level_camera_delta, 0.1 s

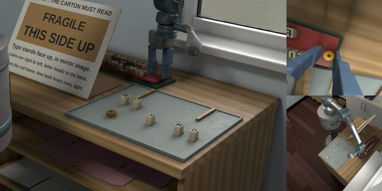R 100 536 1526, 1 100 0, 77 -1 -64, 36. Base. Camera 576, 2 37 93, 100 -6 0

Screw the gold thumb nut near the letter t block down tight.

R501499502499483500508 B500500500
